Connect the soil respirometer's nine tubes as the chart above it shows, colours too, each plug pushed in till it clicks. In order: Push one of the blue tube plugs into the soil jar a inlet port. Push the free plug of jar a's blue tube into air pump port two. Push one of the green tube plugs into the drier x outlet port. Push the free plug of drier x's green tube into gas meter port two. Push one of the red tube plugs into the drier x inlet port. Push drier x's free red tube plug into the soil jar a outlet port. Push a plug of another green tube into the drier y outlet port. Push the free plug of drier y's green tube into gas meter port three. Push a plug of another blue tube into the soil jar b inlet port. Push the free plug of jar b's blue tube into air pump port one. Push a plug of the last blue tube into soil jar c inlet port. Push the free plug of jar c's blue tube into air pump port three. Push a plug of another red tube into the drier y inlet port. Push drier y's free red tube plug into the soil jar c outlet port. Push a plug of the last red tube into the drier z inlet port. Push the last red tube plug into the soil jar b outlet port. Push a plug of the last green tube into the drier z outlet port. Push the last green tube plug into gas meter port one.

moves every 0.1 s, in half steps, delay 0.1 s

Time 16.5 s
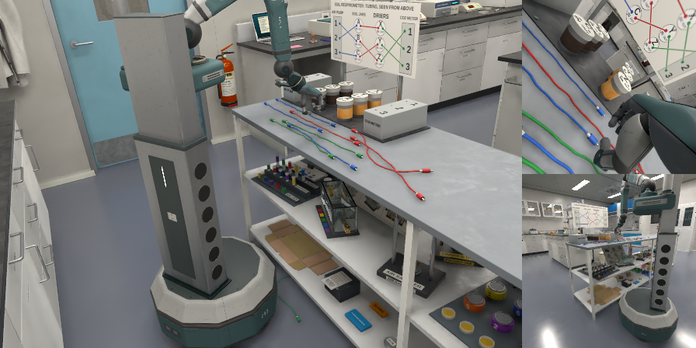C526 R543644664509598482590500543012t517528607i518566607m506543575e500504655

R520532490495496497500
R511530494
R504528499
R500522500
R499516503500498500500
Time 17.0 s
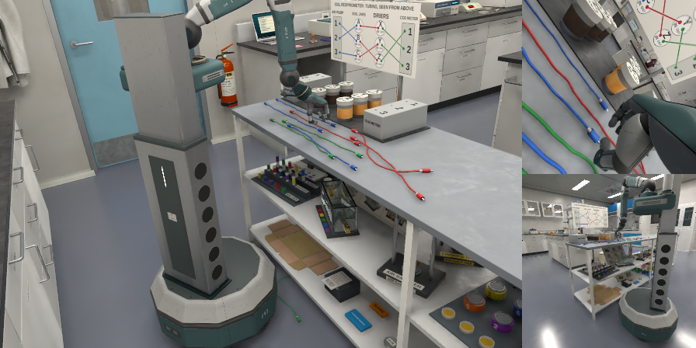C526 R548652662511597478589500546012t517528607i518566607m506543575e505513654

hold
R500502500
R500500500500500500500
hold
R500500500
R500504500
R498508501
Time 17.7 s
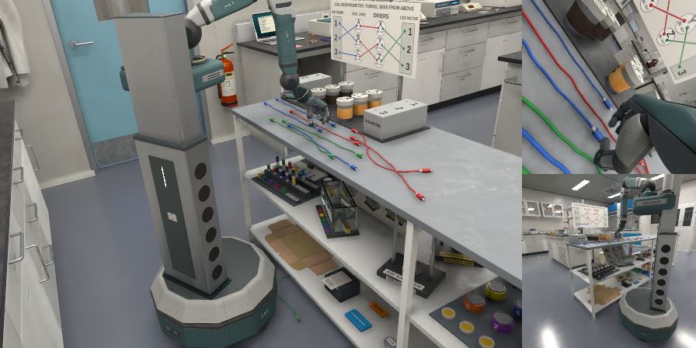C526 R548655662511597478589500546012t517528607i518566607m506543575e506515655

R499510503
R499512503
R501512502
R501510502
R500510500
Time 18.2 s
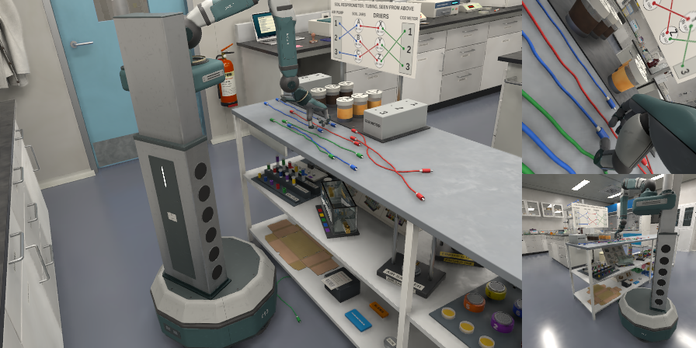C526 R548657662511597478589500546012t517528607i518566607m506543575e507518655

R498510501
R500510500
R500510500
R500512500
R500512500
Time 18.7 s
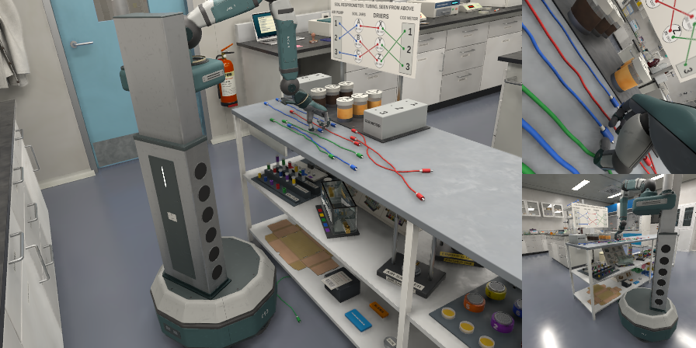C526 R548660663511597478589500546012t517528607i518566607m506543575e508520655

R500510500
R500510500
R498512501
R500500500
Ri500501502
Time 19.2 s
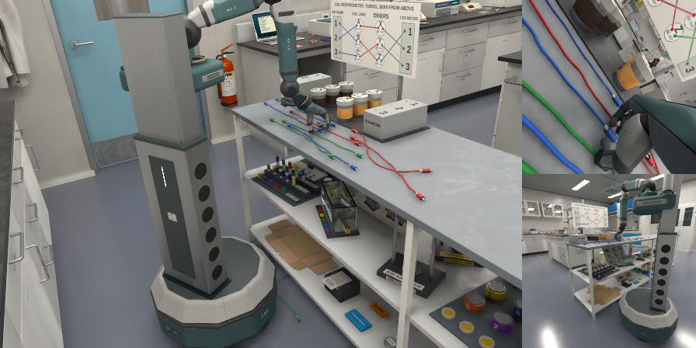C526 R548662663511597478589500546012t517528606i518566606m506543575e509522656

hold
Ri499502502
hold
hold
R499502498
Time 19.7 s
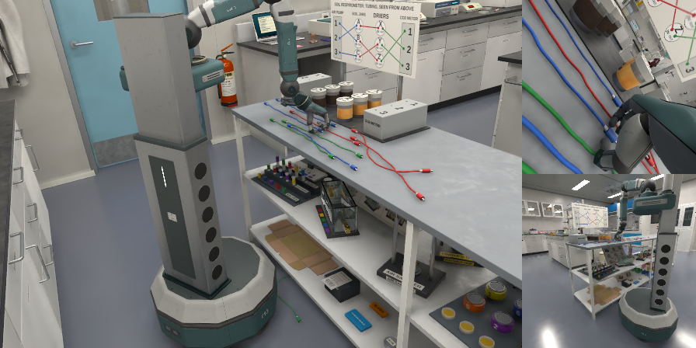C526 R548662663511597478589500546012t517528607i517566607m506543575e508522656

R499504498499498498500t500505500i500496501
R499504498
Ri501495500
Ri501495500
Rt500501500i500495501
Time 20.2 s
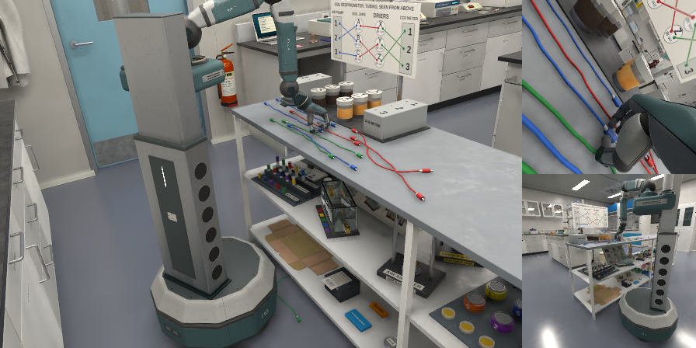C526 R548662663512597478588499547006t517532607i518562607m506543575e509522656

Rt500502500i500496501
Rt500503500
Rt501501499i501498499m500500499
Rt501501499i501497499m500500497
R497504499493492498500
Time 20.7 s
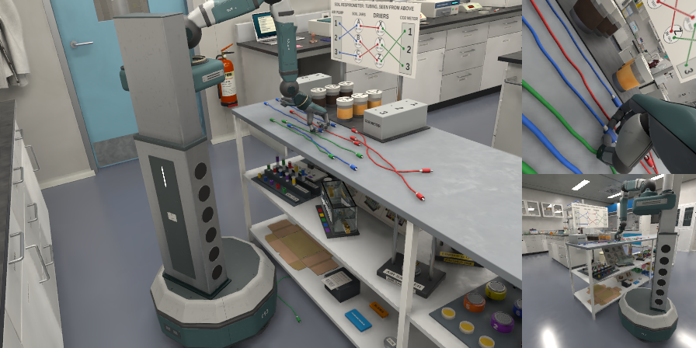C526 R548661663512597478588499547003t517533607i519559608m506543574e509522656

R497504499487484493500t500502499m500500497
R497504499482476489500m500500497
R497504499477470486500
R497504499474468483500m500500497
R496504501474468479500
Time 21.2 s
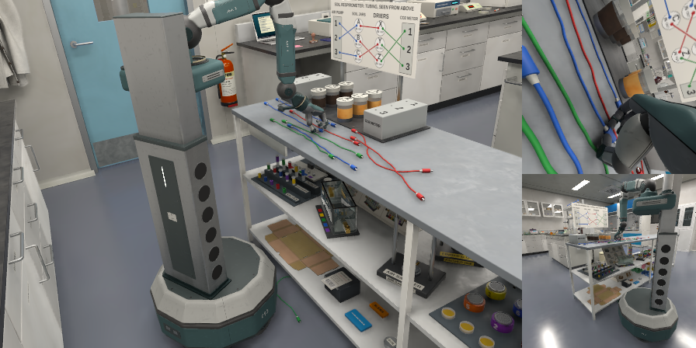C526 R549661662527591468577499563002t518533606i519558607m506543569e509524657

R496504501474470477500
R497504499476472476500
R497504499481480479500
R497504499486486483500
R497504499491492490500
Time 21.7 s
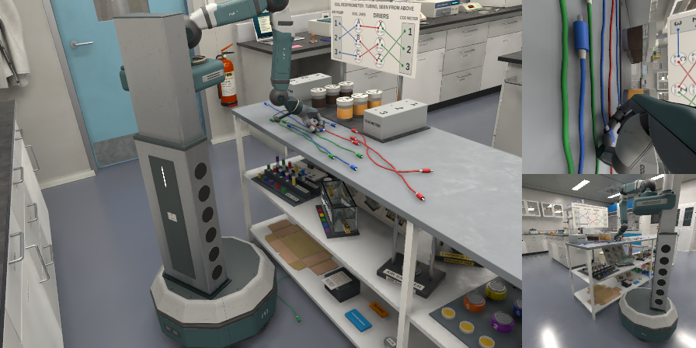C526 R549661662552575460561499579002t518534606i519559607m506543568e510530659

hold
hold
R500500500t500503499i500496499
R500496500t501508496i501491496
R499488498t502514493i503486492m500501499
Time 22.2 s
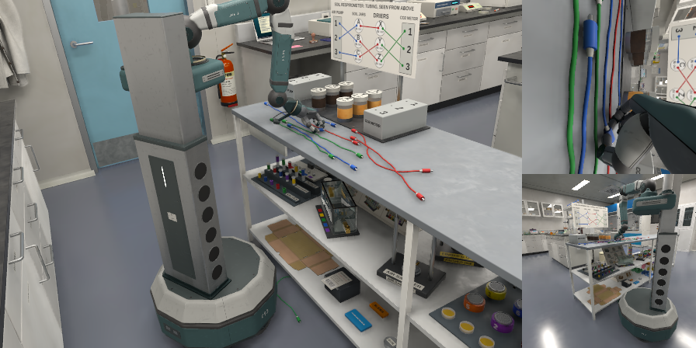C526 R549660662555573460559500581002t518534606i518558608m506543568e510531659

R499474498500500500500t501512494i502488494m500501498
R497454499502502499500t501508497i502493497m500500497
R497436499506506500500t500507497i501493497m500500497
R497416497513510500500
R496400499517514501500i501493496m500501498
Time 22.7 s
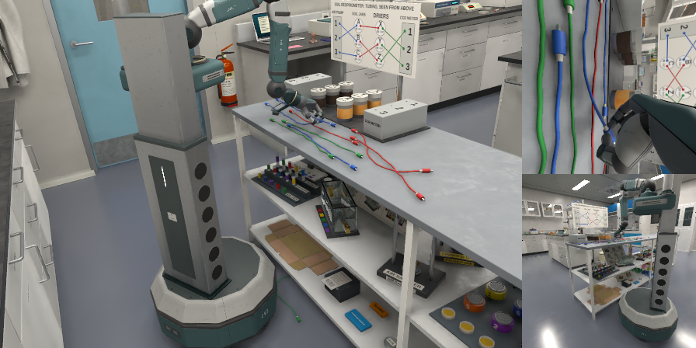C526 R549649662554574461561497579002t518534606i518557608m506544564e508522658

R505396523528516502500t501508496i502492495
R517404553538516501500t501510495i502491494
R530432583542514501500t501509496i501491495
R541460602545510503500t501508496i501492496
R544480614545510505500t501509495i502491495
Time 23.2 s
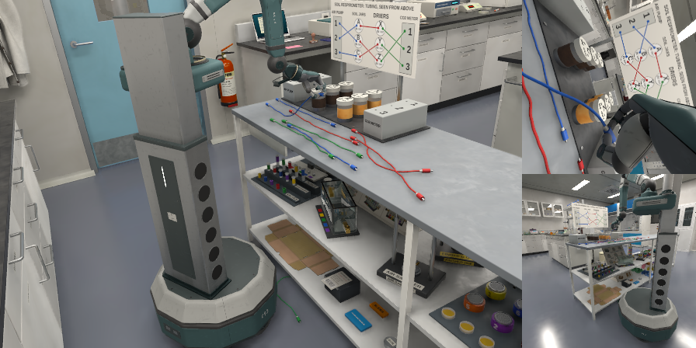C526 R553626676549585480571475566002t517534606i518557608m506545563e496500660

R543492616544508507500t501511495i502489494
R542496619545508509500t502513494i503488493
R544494618545508509500t502514492i503486491
R543494616543508510500t502515491i501485490
R540496613542508512500
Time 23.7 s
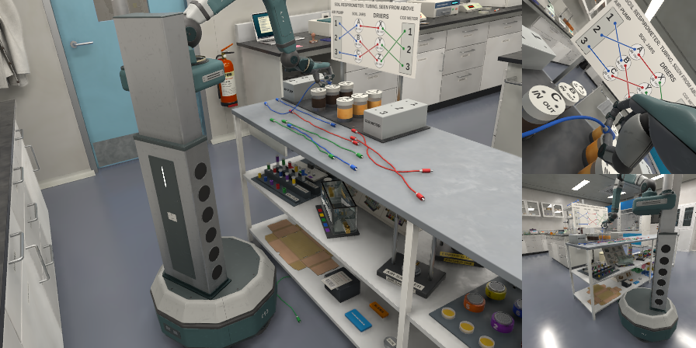C526 R565623708541590513579458545000t516536605i522557608m506545563e495504671

R539496609542508512500t504514492
R538496606540508513500t504514493
R536496600537508511500
R534498594537508511500
R533500586538508513500
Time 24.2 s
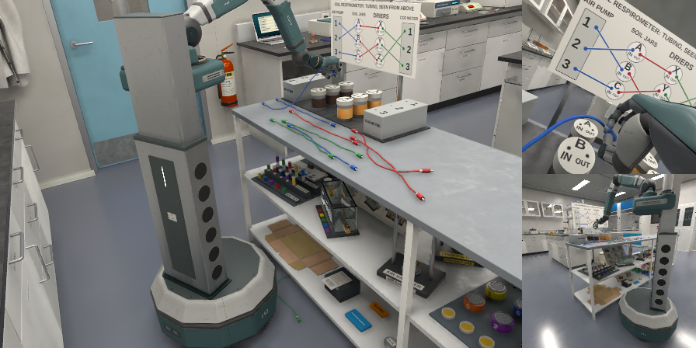C526 R574622735533586540586455524001t516535605i520557608m506545563e496514682

R534500580538510515500
R533500571541512516500
R532502561543514518500
R528504542544516520500
R522508522544516520500
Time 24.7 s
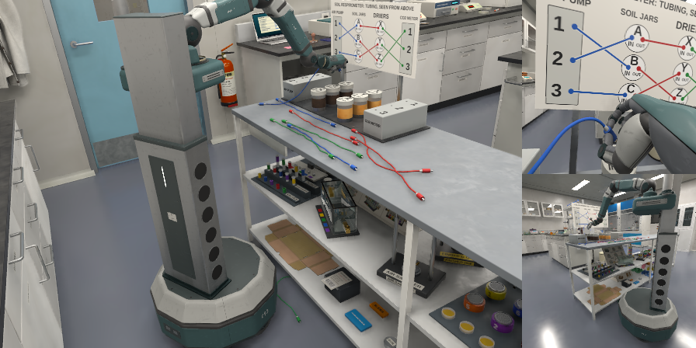C526 R583621759526568569594467497001t516535605i520557608m506545563e497528689

R518508503541516518500
R513510489539516517500
R510510484534514514500t505511495i501488493
R510512484531512513500t504507497i500492495m500501499
R508518487526510511500t504506498i500493496
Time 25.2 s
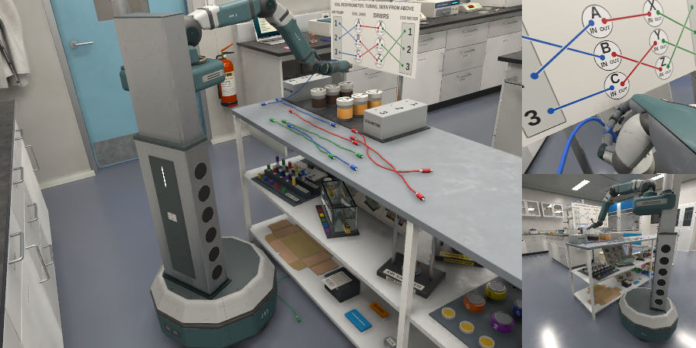C526 R587622759527544585596488475001t518535606i519557608m506545563e499536689

R507522489521508508500
R504524492512504505500t501507497m500499501
R501522496
R499518498
R500514500
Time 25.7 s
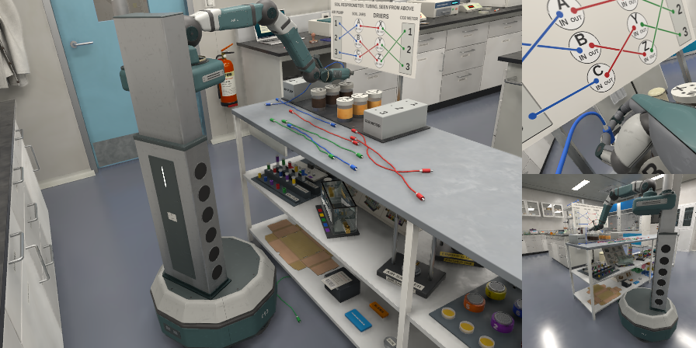C526 R588628757530534589595497470002t520534606i518557608m506545563e500544689

hold
hold
hold
hold
R501502497495500497500
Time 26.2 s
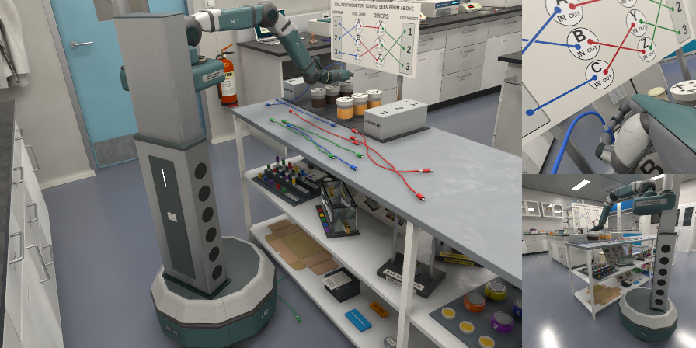C526 R588629757530535589595497470002t520534606i518557608m506545563e500545689

R501506497490498495500
R501506497490498495500
R502506499492498494500
R500506500494498495500
R500508500
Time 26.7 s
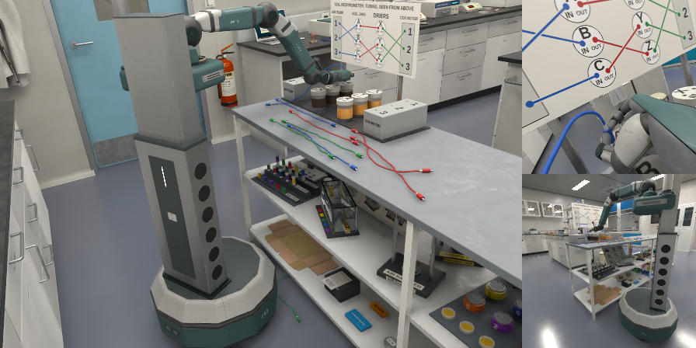C526 R589631757530540587595490472002t520534606i518557608m506545563e501546689

R500510500
R500510500498500501500
R499510498496500501500
R497512499493498504500t500509496i502492496
R497512499490498503500t500511495i502490495
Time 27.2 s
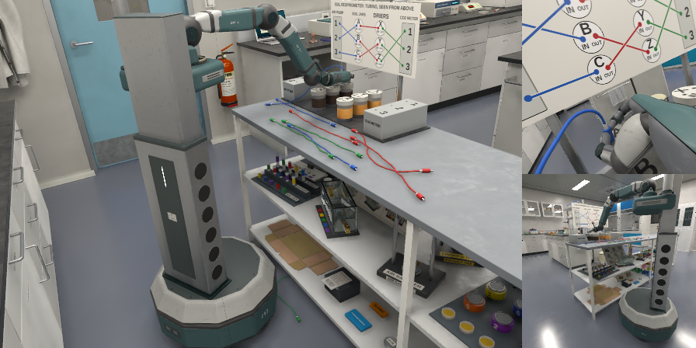C526 R589633757529542586596489473002t520534606i518557607m506545563e501548689

R497512499489498499500t499512494i502489494
R496514499489496499500t499514493i502487492
R496518499489496499500t500515492i503486491
R494520500492496496500t499516492i503485491
R494524500494498494500
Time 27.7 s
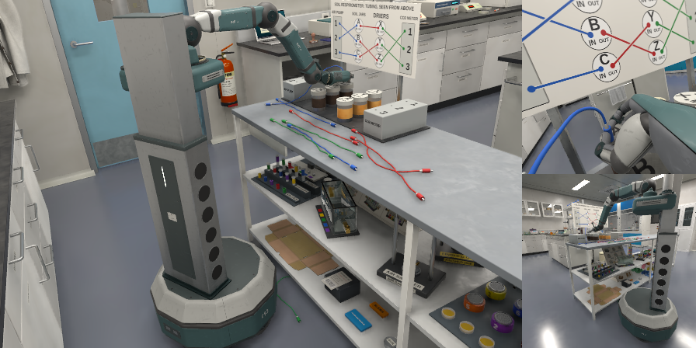C526 R588634757528549583596485476002t521535606i519557607m506545563e501546689

R494526500496498495500
R494526500498498494500
R493528498499498496500
R493530498497498499500
hold
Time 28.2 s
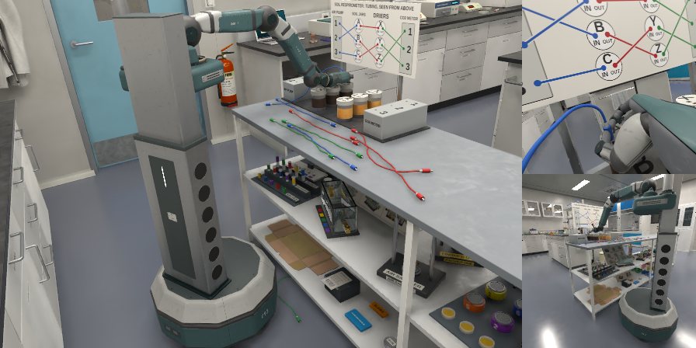C526 R588635757530548583595479478000t522536606i519558608m506545563e500549689

hold
R497518497501502510500
R499510498502504520500
R499504498502504520500
R499500498502504514500t499511494i502487493
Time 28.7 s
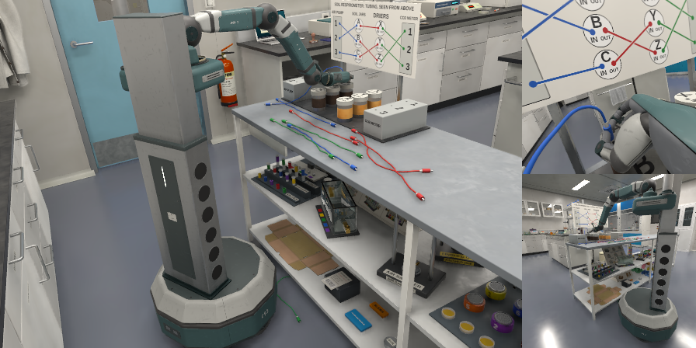C526 R588635757527550583596486477000t521536606i519558608m506545563e500547689

Rt500504498i500495498
R499502498t501499500i500501500
Rt502497500i500503500
Rt501496500i500505500
Rt501496501
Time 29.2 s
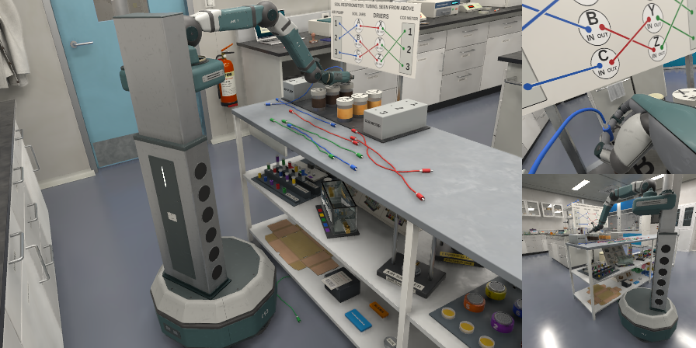C526 R588635757526550583596491475004t522533606i519561608m506545563e500545689

Rt499498500m500500502
Rt498499500m500499506
R499498498t497499499
R496492487500502500500t497499500i499501500m500500506
R489484472t498499500m500500506
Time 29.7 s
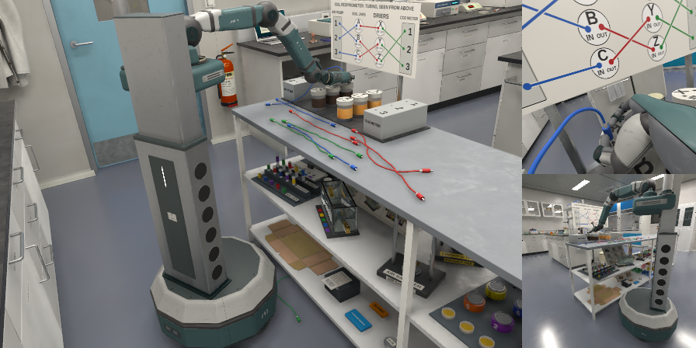C526 R588635756526550583596491475009t519530606i518564608m506544568e500545689

R474474458500502500500
R460466452496502499500m500500503
R437462459480494496500
R418462472464484492500
R408468487457476490500
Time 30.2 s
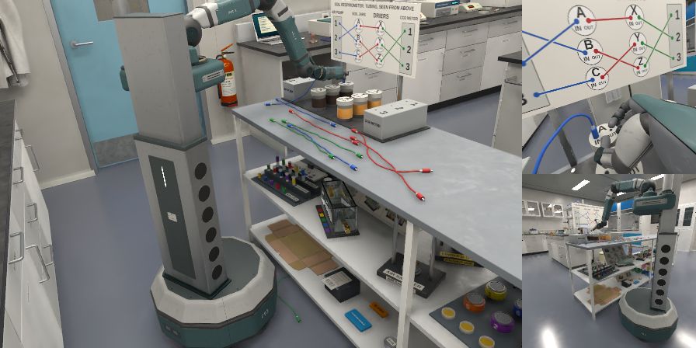C526 R577627745526557578597486478010t518530606i517565608m506544574e499529686

R408476502457472490500
R411488516457468490500
R411498524459466490500
R411506530462464491500
R412510532462464491500
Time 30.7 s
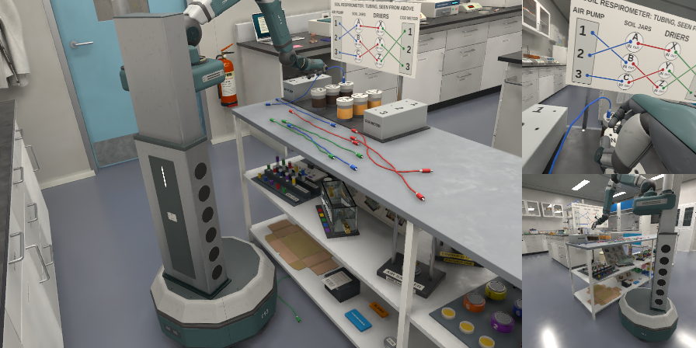C526 R552624746515582556596474513010t518530606i517565608m506544574e490511687

R415512535463462489500
R415514537467460487500
R415514537467460489500
R415516537469460489500
R417516537471458488500
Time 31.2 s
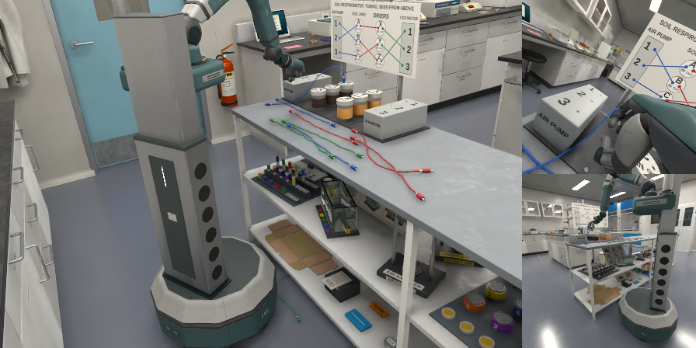C526 R529628753509595530580475554010t518530606i517565608m506544574e481505693

R419518536471458488500
R423522535471458488500
R427526534473458488500
R431532532475458487500
R436540531477458486500
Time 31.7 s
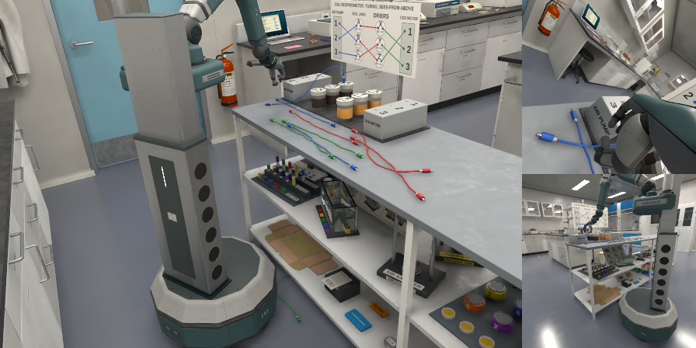C526 R509634761514599508549486586010t518530606i517565608m506544574e472505701

R448548527479464488500
R462552520482470489500
R473552513485476492500
R480546510490482495500
R488538508494490495500
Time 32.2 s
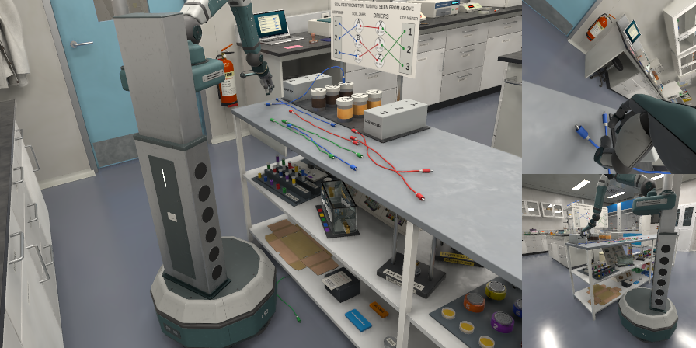C526 R499647766524597496521499598010t518530606i517565608m506544574e467513709

R495532504
R498526501500498500500
R498518501
R498508501
hold
